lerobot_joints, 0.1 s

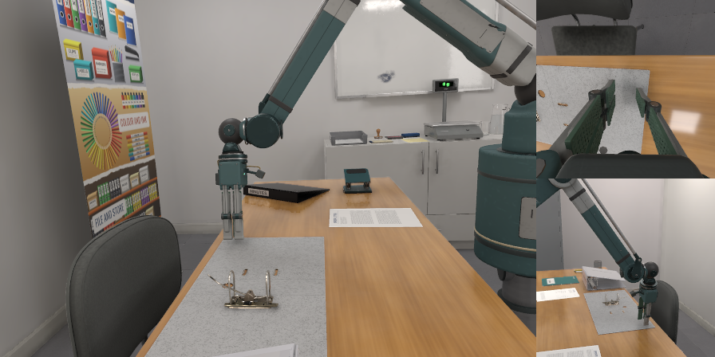R joints 78 52 145 12 90 2, 273 -852 43, 20 4 -98, -96 -17 -21, 45. Torso joints 201. Camera 1301 -383 434, -93 -32 -20, -31 95 -6
{"j1.pos": 78.2, "j2.pos": 51.8, "j3.pos": 144.7, "j4.pos": 12.0, "j5.pos": 89.8, "j6.pos": 1.5, "grip.pos": 27, "t1.pos": 200.9}

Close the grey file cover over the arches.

{"j1.pos": 78.1, "j2.pos": 52.0, "j3.pos": 144.7, "j4.pos": 11.9, "j5.pos": 89.8, "j6.pos": 1.5, "grip.pos": 27, "t1.pos": 200.8}
